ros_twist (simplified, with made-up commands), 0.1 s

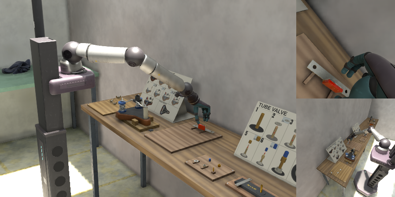R 668 -363 67, 3 -20 -98, 99 14 0, 47, tips 15 16 125, 24 78 125, 6 78 125, -10 40 66, -21 39 60. Base. Camera -670 -1841 867, 52 79 -32, 83 -55 -1

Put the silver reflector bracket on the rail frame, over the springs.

twist: {linear: {x: 0.000, y: -0.003, z: -0.034}, angular: {x: 0.00, y: 0.00, z: 0.00}}
gripper: {position: 0.040}
thumb: {thumb_x: 0.000, thumb_y: 0.051, thumb_z: 0.000}
index: {index_x: 0.000, index_y: -0.054, index_z: -0.001}
middle: {middle_x: 0.004, middle_y: -0.054, middle_z: 0.000}
ring: {ring_x: 0.000, ring_y: 0.000, ring_z: 0.000}
little: {little_x: 0.000, little_y: 0.000, little_z: 0.000}
cmd_vel: {linear: {x: 0.000, y: 0.000}, angular: {z: 0.00}}
